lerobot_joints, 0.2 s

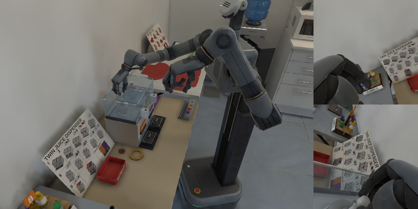R joints 44 41 -39 100 50 -66 17, 650 -94 350, 3 4 -100, 83 56 5, 13, tips 17 31 123, 25 61 124, 6 60 124, -14 43 56. L joints 17 82 38 113 92 -102 16, 450 431 683, 9 -2 -100, -98 17 -9, 34, tips 16 -21 123, 26 -72 125, 6 -72 124, -13 -40 67. Torso joints 768. Base. Camera 644 1095 1115, -14 -79 -59, -99 17 1
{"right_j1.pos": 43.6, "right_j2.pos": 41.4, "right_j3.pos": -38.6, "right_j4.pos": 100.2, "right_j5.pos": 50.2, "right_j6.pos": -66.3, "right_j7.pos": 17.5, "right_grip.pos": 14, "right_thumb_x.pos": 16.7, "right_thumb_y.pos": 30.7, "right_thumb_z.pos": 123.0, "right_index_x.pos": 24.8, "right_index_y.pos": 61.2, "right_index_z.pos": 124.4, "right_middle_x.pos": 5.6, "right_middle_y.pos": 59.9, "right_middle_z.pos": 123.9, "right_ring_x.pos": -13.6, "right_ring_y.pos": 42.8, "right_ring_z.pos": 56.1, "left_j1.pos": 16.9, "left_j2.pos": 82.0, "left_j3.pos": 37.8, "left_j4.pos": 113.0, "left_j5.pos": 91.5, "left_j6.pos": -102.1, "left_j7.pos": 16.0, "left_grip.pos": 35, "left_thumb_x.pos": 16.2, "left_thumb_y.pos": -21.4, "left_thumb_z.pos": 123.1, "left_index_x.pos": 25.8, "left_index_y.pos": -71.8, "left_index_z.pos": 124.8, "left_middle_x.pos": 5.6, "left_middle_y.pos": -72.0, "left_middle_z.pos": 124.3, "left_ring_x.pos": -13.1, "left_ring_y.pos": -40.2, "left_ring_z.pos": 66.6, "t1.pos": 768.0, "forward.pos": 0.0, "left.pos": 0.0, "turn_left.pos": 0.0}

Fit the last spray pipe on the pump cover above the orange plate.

{"right_j1.pos": 42.8, "right_j2.pos": 41.4, "right_j3.pos": -39.1, "right_j4.pos": 100.9, "right_j5.pos": 48.0, "right_j6.pos": -65.6, "right_j7.pos": 18.4, "right_grip.pos": 0, "right_thumb_x.pos": 18.0, "right_thumb_y.pos": 42.5, "right_thumb_z.pos": 119.8, "right_index_x.pos": 23.8, "right_index_y.pos": 53.6, "right_index_z.pos": 121.7, "right_middle_x.pos": 5.6, "right_middle_y.pos": 55.9, "right_middle_z.pos": 122.1, "right_ring_x.pos": -13.5, "right_ring_y.pos": 42.8, "right_ring_z.pos": 56.0, "left_j1.pos": 16.9, "left_j2.pos": 82.0, "left_j3.pos": 37.8, "left_j4.pos": 113.1, "left_j5.pos": 91.5, "left_j6.pos": -102.1, "left_j7.pos": 16.0, "left_grip.pos": 35, "left_thumb_x.pos": 16.3, "left_thumb_y.pos": -21.1, "left_thumb_z.pos": 123.2, "left_index_x.pos": 26.0, "left_index_y.pos": -71.8, "left_index_z.pos": 124.1, "left_middle_x.pos": 5.6, "left_middle_y.pos": -72.0, "left_middle_z.pos": 124.2, "left_ring_x.pos": -13.2, "left_ring_y.pos": -40.2, "left_ring_z.pos": 66.0, "t1.pos": 768.0, "forward.pos": 0.1, "left.pos": 0.0, "turn_left.pos": 0.0}
